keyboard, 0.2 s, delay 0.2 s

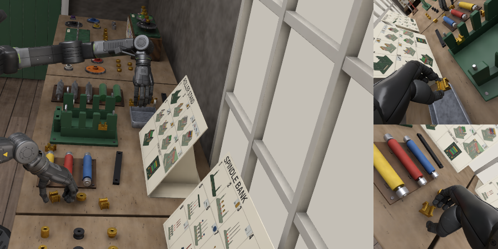R -255 895 1195, 0 100 0, 85 0 52, 43, tips 15 18 124, 21 76 125, 4 76 125, -12 76 122, -28 79 109. L -74 808 1771, 1 100 -1, -16 1 99, 27, tips 18 -33 126, 23 -67 127, 4 -84 125, -12 -85 122, -27 -87 109. Base. Camera 918, 7 45 89, 99 -15 0

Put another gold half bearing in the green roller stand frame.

R> x8 thumb 7 12 1 index 0 -9 1 middle 0 8 1 ring 0 8 0 little 1 4 0 L> x15
